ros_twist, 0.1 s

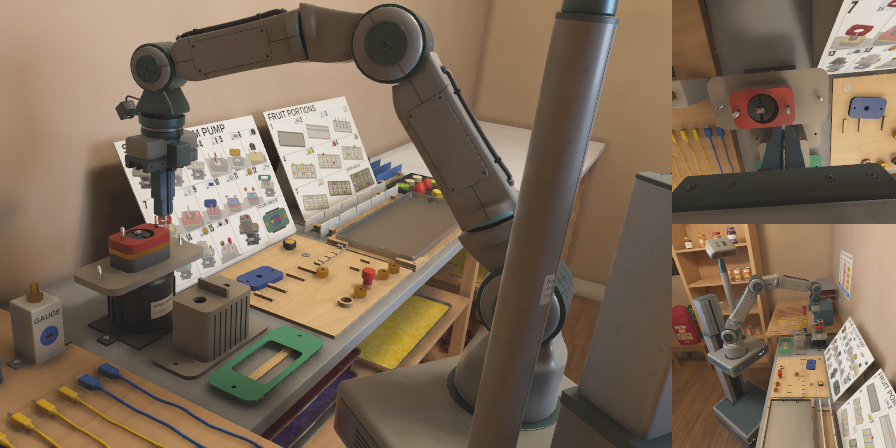R 471 403 211, 0 0 -100, 56 -83 0, 3. Base. Camera -482 594 563, 82 -44 -35, -44 -89 9

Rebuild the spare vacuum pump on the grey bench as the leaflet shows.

twist: {linear: {x: -0.031, y: 0.073, z: -0.024}, angular: {x: 0.00, y: 0.00, z: 0.00}}
gripper: {position: 0.000}
cmd_vel: {linear: {x: 0.000, y: 0.000}, angular: {z: 0.00}}
